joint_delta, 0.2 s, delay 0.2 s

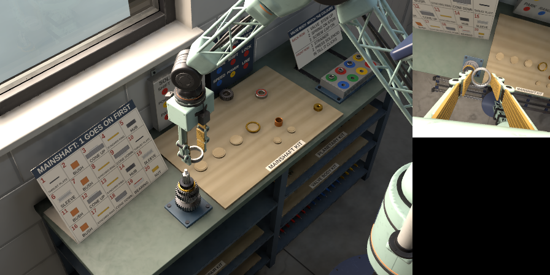R joints -35 33 107 -1 40 31, 625 417 249, 0 -1 -100, 9 -100 2, 58. Torso joints 153. Camera -238 1136 1531, 50 -45 -74, -68 -73 -2

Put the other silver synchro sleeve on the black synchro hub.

R468513480511504571491
